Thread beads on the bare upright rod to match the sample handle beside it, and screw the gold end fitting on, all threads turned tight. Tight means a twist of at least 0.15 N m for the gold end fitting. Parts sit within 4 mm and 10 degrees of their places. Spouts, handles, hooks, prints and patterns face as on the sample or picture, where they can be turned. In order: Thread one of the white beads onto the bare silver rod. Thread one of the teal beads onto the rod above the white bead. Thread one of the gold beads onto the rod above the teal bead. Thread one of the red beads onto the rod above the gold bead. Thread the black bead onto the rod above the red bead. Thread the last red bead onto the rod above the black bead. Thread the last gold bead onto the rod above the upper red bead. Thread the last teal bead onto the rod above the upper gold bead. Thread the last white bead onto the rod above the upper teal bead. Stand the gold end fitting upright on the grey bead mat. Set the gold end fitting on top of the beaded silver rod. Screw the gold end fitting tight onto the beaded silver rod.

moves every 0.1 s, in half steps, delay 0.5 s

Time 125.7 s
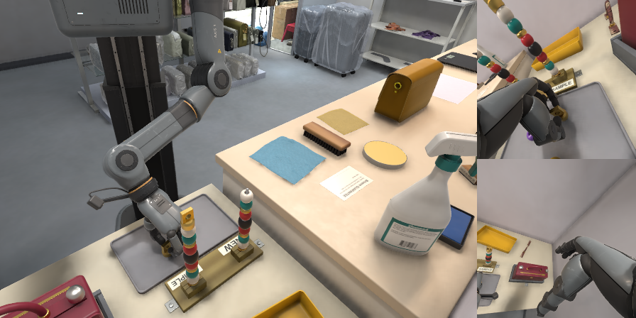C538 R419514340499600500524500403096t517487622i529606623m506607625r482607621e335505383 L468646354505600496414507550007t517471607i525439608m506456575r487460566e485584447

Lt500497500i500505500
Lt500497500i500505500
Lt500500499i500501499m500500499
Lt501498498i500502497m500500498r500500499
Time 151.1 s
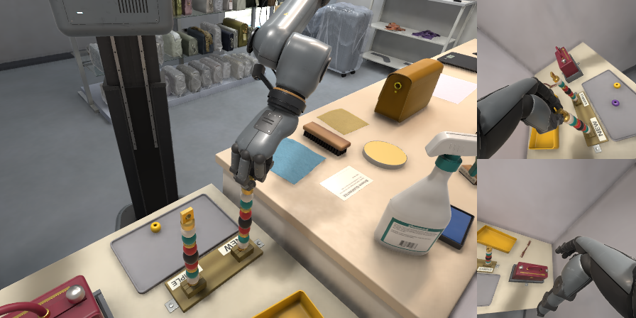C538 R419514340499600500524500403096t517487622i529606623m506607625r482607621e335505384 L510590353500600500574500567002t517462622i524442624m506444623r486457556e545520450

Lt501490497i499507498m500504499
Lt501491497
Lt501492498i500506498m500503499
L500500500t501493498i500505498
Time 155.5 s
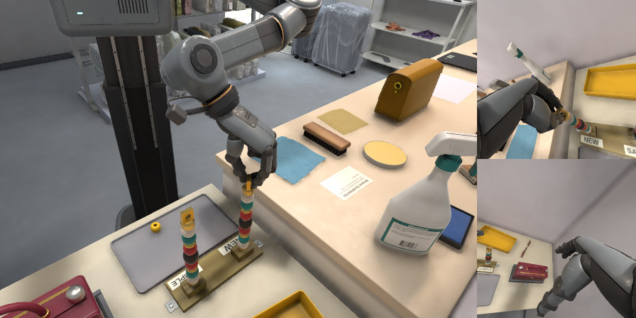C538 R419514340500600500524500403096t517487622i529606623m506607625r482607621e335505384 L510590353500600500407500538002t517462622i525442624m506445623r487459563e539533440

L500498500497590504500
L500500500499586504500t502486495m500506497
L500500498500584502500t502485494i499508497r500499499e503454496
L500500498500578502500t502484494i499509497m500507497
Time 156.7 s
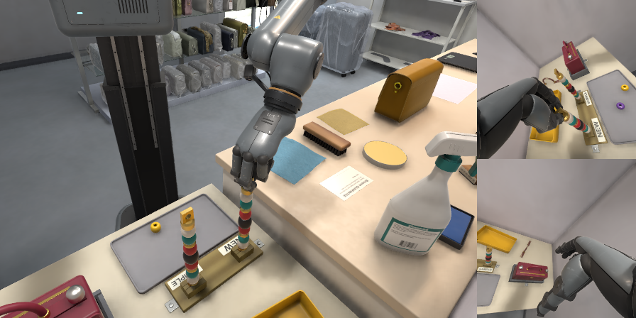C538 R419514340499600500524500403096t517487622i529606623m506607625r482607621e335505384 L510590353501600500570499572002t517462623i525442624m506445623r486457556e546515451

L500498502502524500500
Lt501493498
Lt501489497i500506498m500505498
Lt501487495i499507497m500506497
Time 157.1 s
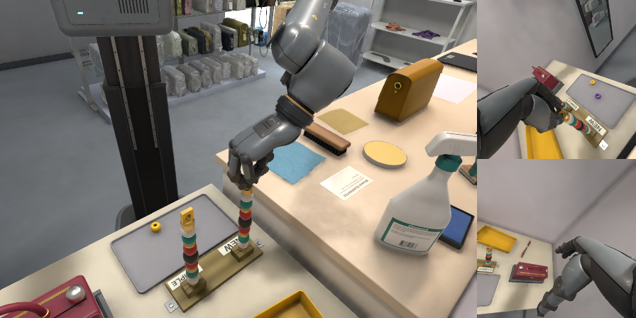C538 R419514340499600500524500403096t517487622i529606623m506607625r482607621e335505384 L510590353500600500596500527002t517462623i525442624m506445623r486457556e541523440

hold
Lt501488496
L498498500t501492498i500505499m500504499
Lt501491497i500506498m500505498
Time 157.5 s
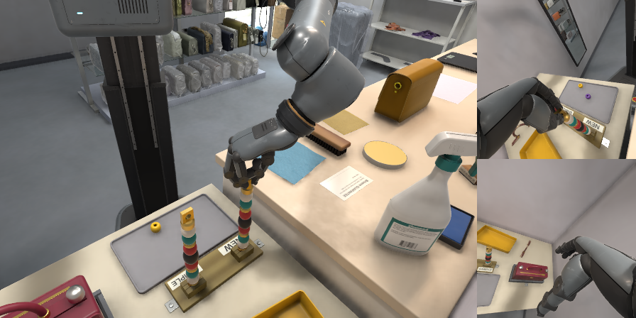C538 R419514340499600500524500403096t517487622i529606623m506607625r482607621e335505384 L510590353500600501599500511003t517463623i525442624m506445623r486457556e540524437

hold
Lt501492497i500505498m500504498
Lt501492498i500504499
Lt501493498
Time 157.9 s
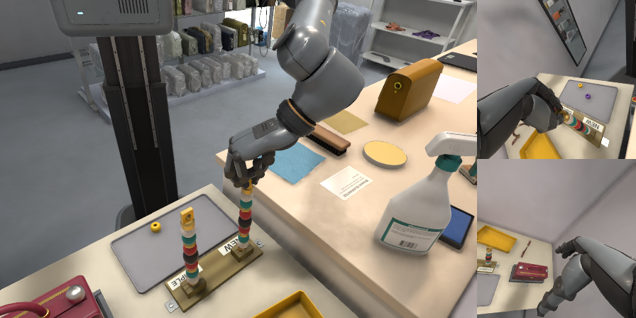C538 R419514340499600500524500403096t517487622i529606623m506607625r482607621e335505383 L510590353500600501599500512002t517462623i525442624m506445623r486457556e540524437

L500498502498492500500t500496499i500502499m500502499
L500498502498478500500t500500499i500500499m500501500
L502498502500454498500t500501500i500499500m500499500
L502500500500424498500t500501500i500498500m500498500
L502500502500412500500t500502500i500497501m500498500e527462560
L501498504498418500500t500503500i500497500m500497500
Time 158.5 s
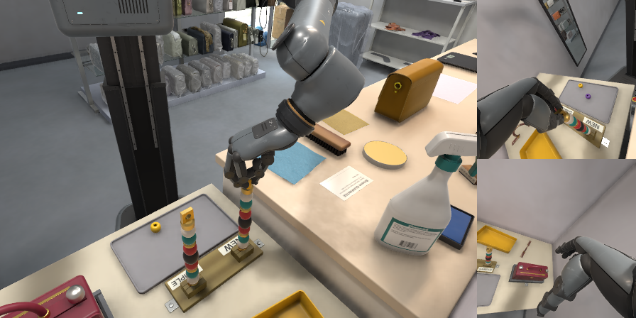C538 R419514340499600500524500403096t517487622i529606623m506607625r482607621e335505384 L509590353500600500599500514003t517463623i525442624m506445623r486457556e540523438

L500498502498426500500t500509500i501491500m500490500r500501504
L498500502500430500500t500509500i501492500m500490500r500501505
L498500500500432500500m500492501r500501505e509506526
L498500500498432500500i500498501r500501505
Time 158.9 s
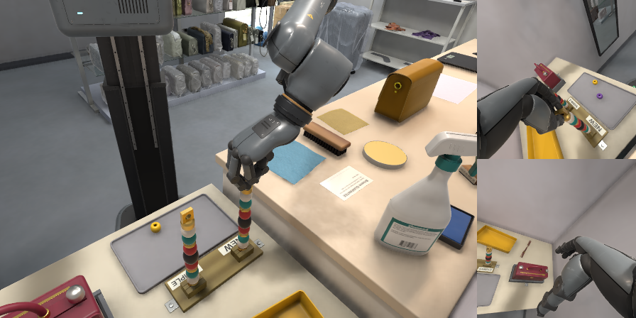C538 R419514340499600500524500403096t517487622i529606623m506607625r482607621e335505383 L510590353501600501581499559007t517465623i525440624m506443624r486457556e545518449

L500502502498426500500r500501505
L500498500498416500500m500499500r500501504
L500500500500408500500
L500500498500404500500r500500501
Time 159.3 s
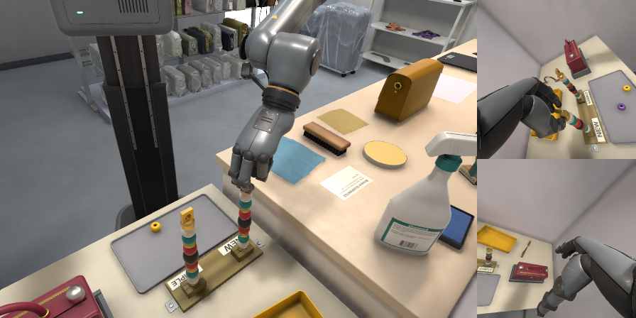C538 R419514340499600500524500403096t517487622i529606623m506607625r482607621e335505384 L510590353501600501533499594026t517474623i526431624m506432624r487459561e547515456

L500500498498400498500e478538445
L500500500500396498500
L498498500500396498500
L498500500502396498500
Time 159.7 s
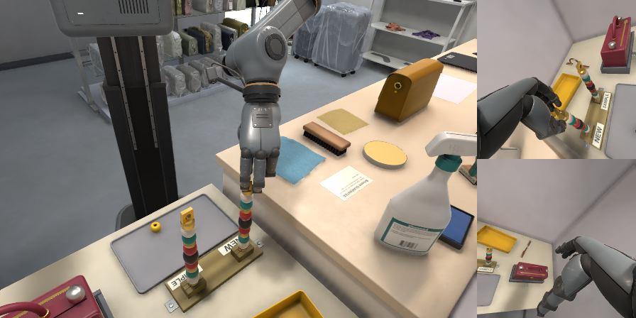C538 R419514340499600500524500403096t517487622i529606623m506607625r482607621e335505383 L510589353500600500470500595028t516475623i526431625m506431625r487460566e547522456

L498500500502406498500e450534430
L498500502502430498500
L500498502502456498500e476502467
L500500502502480498500
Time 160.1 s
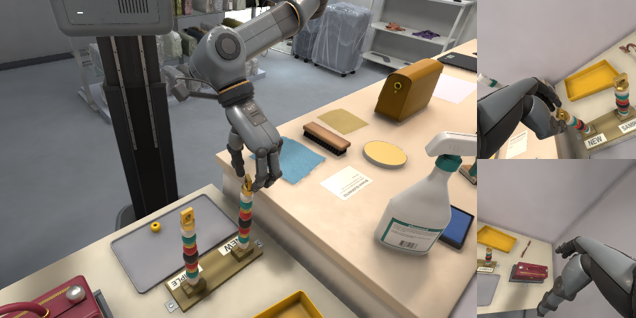C538 R419514340499600500524500403096t517487622i529606623m506607625r482607621e335505384 L510589353500600499417500555028t516475623i526431625m506431625r487460566e541531443

hold
L500500502
hold
Lt500497501i500505500m500504500
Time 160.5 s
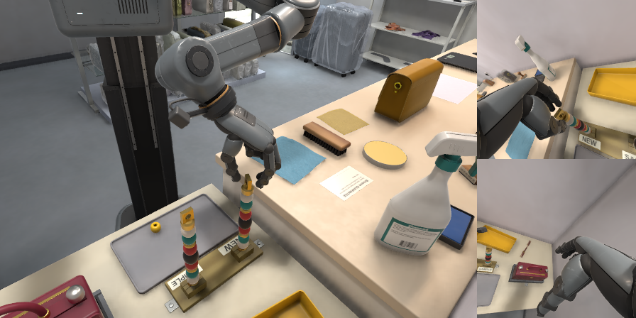C538 R419514339499600500524500403096t517487622i529606623m506607625r482607621e335505384 L509589353500600499400500504028t516475623i526431625m506431625r487460566e533536432

L500500498500502502500t500491501i499511500m500510500
L500500498500504502500t500489500i499506500m500511500
L502500500500506502500t500494500i499507500m500505500
L502500502500506500500t501498499i500503499
L500500502500506500500t501489496i499509497m500505497r500500499
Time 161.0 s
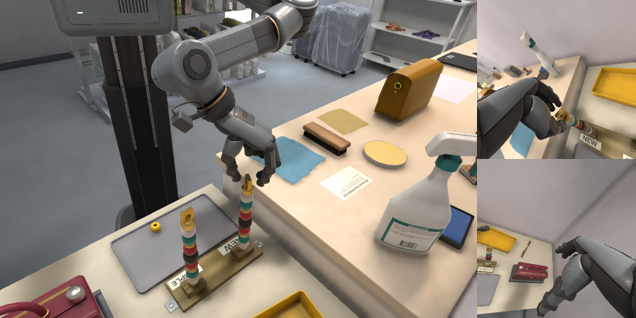C538 R419514340499600500524500403096t517487622i529606623m506607625r482607621e335505384 L510589354501600500400501502027t516475623i526431625m506431625r487460566e532536431

L500500500500510500500t503478491i499512495m500510495r500500497
L500500500500520500500t503473489i499514495m500512495
L500498500500536500500i499514495r500500497
L500498500500562500500t503477490r500500497e533470539
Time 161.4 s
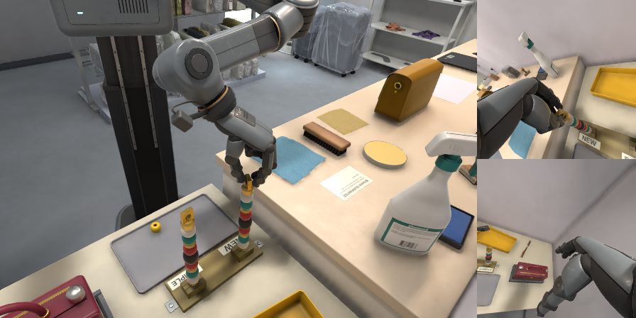C538 R419514340499600500524500403096t517487622i529606623m506607625r482607621e335505383 L510589353499600500400499505009t517466624i525440625m506441625r487460566e533535432

L502500502500580502500t503480492i499512495m500508496r500500497
L502500502500588502500t503484494i499510497m500506497r500500497
L502500500500590502500t502488495i499508497m500505497r500500497
L500500500498588502500t502491497i500506498m500503499
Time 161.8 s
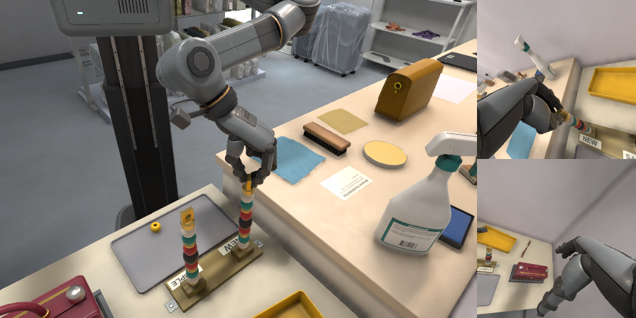C538 R419514340499600500524500403096t517487622i529606623m506607625r482607621e335505384 L510590353500600500402500518002t517462622i524442624m506444623r487460564e536534435

L500500500498588502500t501493498m500502499r500499498e523462553
L500500500500590502500i500505498
L500500500499588504500r500499499
L500500500499582504500t501490497i500506498m500503499r500499499
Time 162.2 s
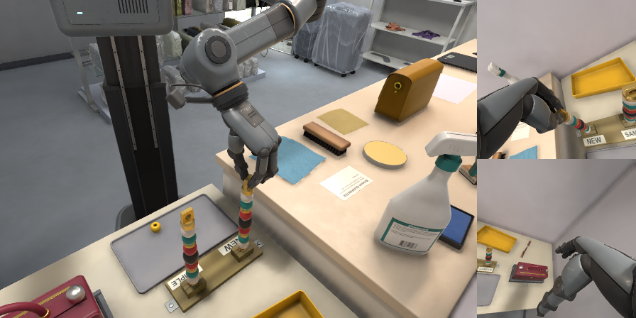C538 R419514340500600500524500403096t517487622i529606623m506607625r482607621e335505384 L510589353500600501429500570002t517462623i524443625m506444623r487460560e544527447

Re500500500 L500500498500576502500i499507498m500504499r500499499e499458494
L503500496500572502500t501489497
L503500496498568502500t501490497m500504498
L500502498498566500500t501492497i500506498m500503498
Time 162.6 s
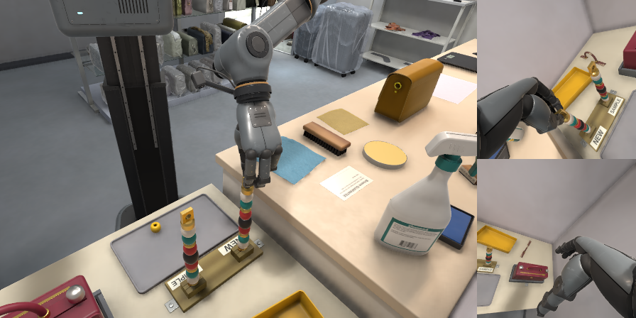C538 R419514340500600500524500403096t517487622i529606623m506607625r482607621e335505383 L510589353500600501496499600003t517463623i524443624m506444623r487458557e548519457

L498500500500570500500t501494498i500505498m500502499
L498500502502574500500t501495498
L498500502500580502500t501493498
L498500500500584502500t501491497m500503498
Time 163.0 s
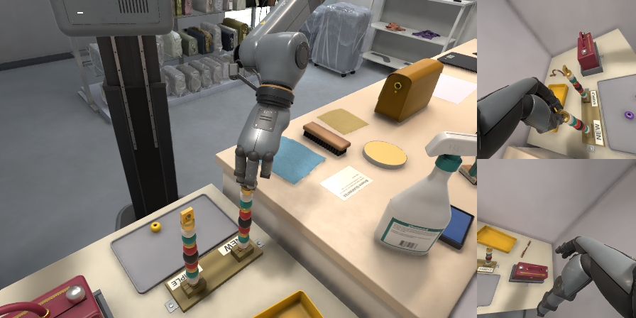C538 R419514340499600500524500403096t517487622i529606623m506607625r482607621e335505383 L510589353500600500548500587003t517463623i524443625m506444624r486458556e547512454

L496500499500570500500t501489497i500506498m500504498
L496500499500548500500i499507498
L500498502500526500500t501489496
Lt501490497
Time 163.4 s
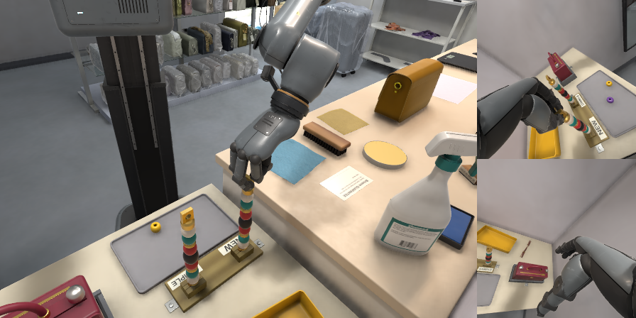C538 R419514340499600500524500403096t517487622i529606623m506607625r482607621e335505384 L510590353500600500583500556003t517464623i524443624m506444623r486458556e544518446

Lt501491497i500506498
Lt501493498m500503499
Li500505498
Lt500494498
